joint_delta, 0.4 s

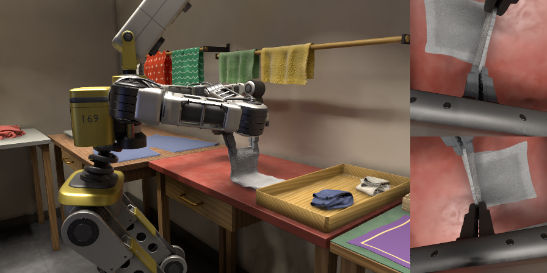R joints 80 6 -81 108 65 -100 71, 373 59 872, 30 6 -95, 43 -90 8, 4. L joints 84 32 -80 93 91 -92 -94, 462 102 873, -5 -11 -99, -43 90 -8, 4. Torso joints 317. Base. Camera 105 -1037 1130, 15 97 -18, 99 -16 -2

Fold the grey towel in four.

R498578534532526515455497 L523412495411500468503500 B500500500
